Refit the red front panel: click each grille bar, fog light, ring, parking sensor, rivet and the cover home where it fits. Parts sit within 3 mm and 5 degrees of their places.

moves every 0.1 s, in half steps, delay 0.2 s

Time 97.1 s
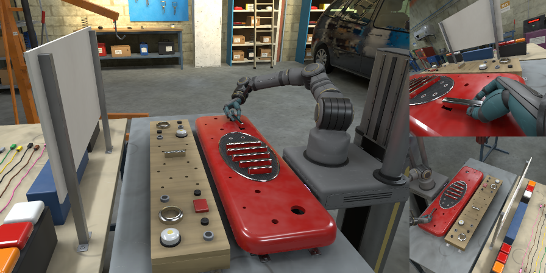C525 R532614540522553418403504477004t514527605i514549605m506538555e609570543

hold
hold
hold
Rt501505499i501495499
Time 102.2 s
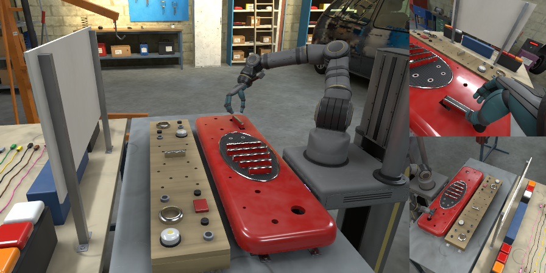C525 R534603537511593464403502476026t513520605i517560605m503559605e622547529

R503504483536498512500t500502500i500498500m500499500
R503506483535500511500t501507498i500495499m500497499
R502510487531500509500t500501500i500499500m500499500
R502512490525500506500
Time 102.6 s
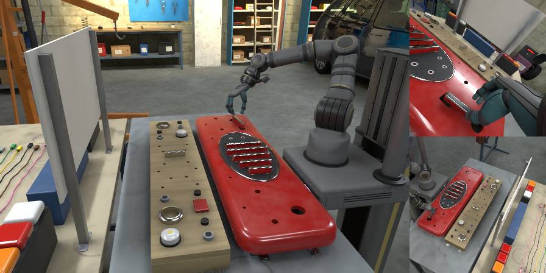C525 R534604535504599485403500475022t512522605i517557605m504556605e628541521

R500510494518498505500
R499506496
hold
R499502499500500500500
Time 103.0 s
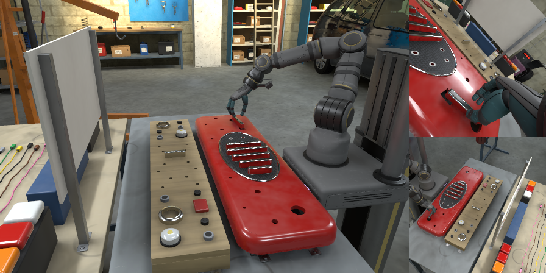C525 R534606534500600499403500475021t513523604i517556605m504556605e629538517

hold
hold
hold
R499512496500498500500
R499526493500496500500
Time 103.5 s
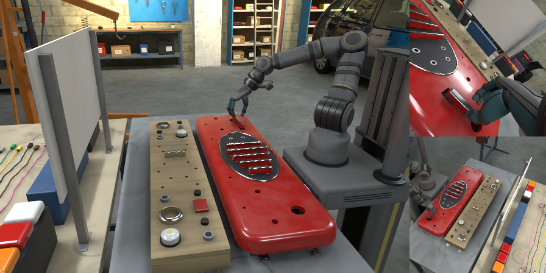C525 R534606534500600500403500475021t513522605i517556605m504556605e630538517

R499534493
R499532496
R500522497
R499512499
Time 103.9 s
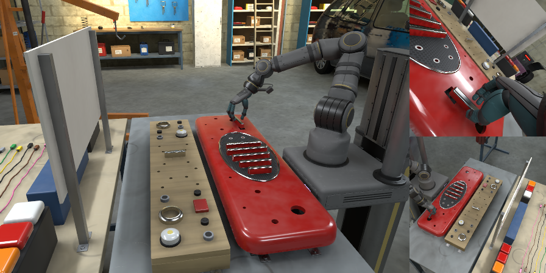C525 R534610533500600500404500473021t513522605i517556605m504556605e629539518

hold
Rt500503500i500497500m500497500
Rt500505500i500495500m500495500
Ri500494500m500495500
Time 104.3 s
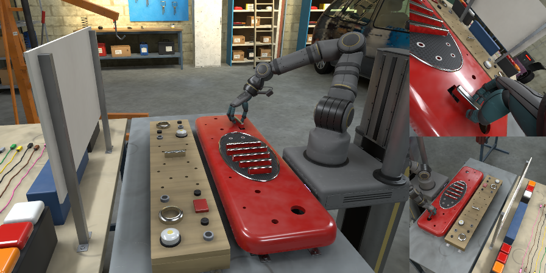C525 R535612533500600500404500473020t513523605i517556605m504555605e629540519

Rt500505500i500494500m500495500
Rt500503500i500494500m500495500
Rt500503499i500498499m500499499
Rt501508497i500495497m500499498
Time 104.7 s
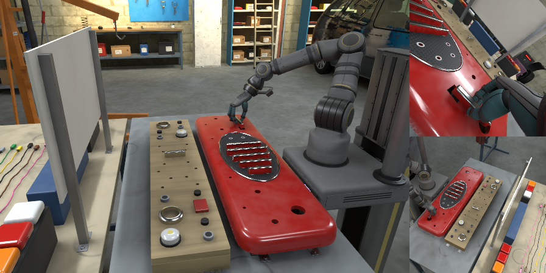C525 R535612533500600500404500473011t513526605i517550606m503550606e629540519

Rt501514495i500493497m500497498
Rt501514495i500492497
hold
Ri499491497m500495498
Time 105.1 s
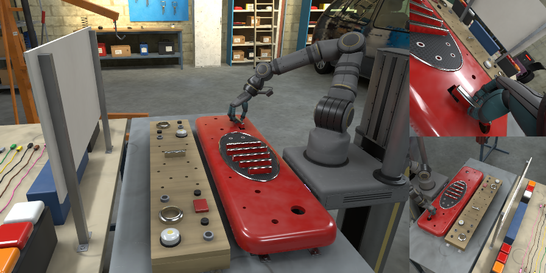C525 R535612533500600500404500473009t513528604i518550605m503551605e629540519

hold
hold
Re494492494
Re488484487
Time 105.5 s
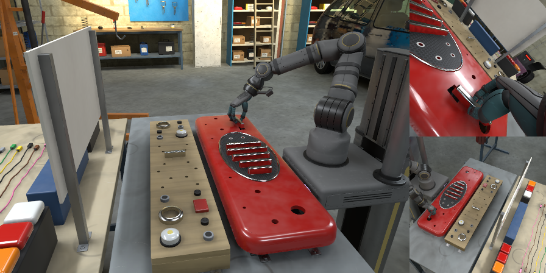C525 R535612533500600500404500473009t513528604i517550605m503550605e629540519

Re484476480
R497494500
R497482500
R499470499
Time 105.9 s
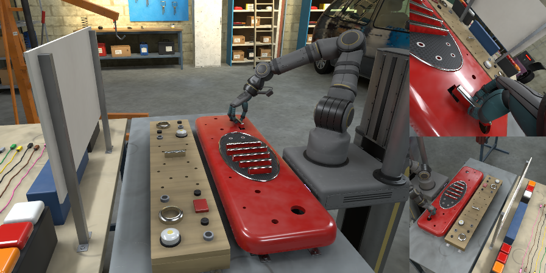C525 R535612533500600500404500473009t513528604i517550605m503550605e628538518

R499462499
R499458496500504500500
R495456491500510500500
R491460481500522500500
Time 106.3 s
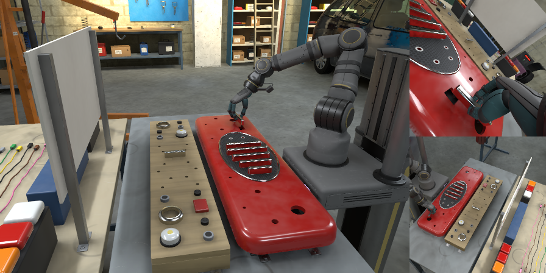C525 R535608533500600500404500473009t513528604i517550605m503550605e627536515

R485470473500534500500
R484482466500544500500
R482490464500550500500
R484494463500552500500
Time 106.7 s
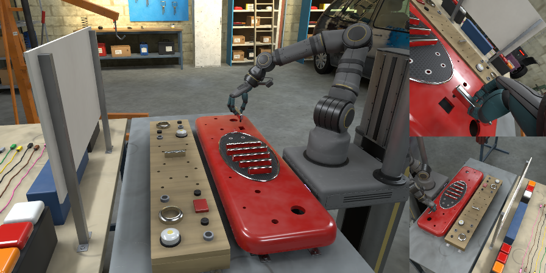C525 R533602530500600500401500485009t513528604i517550605m503550605e628532509

R485496461500552500500
R485498461500550500500
R487500460500550500500
R487502460499550501500
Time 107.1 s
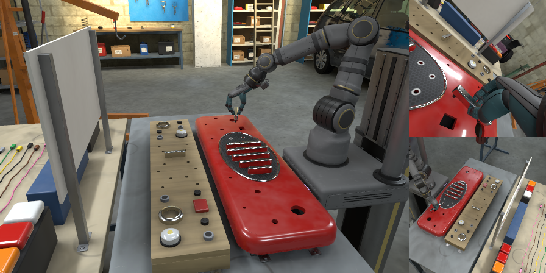C525 R531600523500600501402500517009t513528604i517550605m503550605e624525493

R488502459499550501500
R488500459499550501500
R490500457500550500500
R493500457500552500500
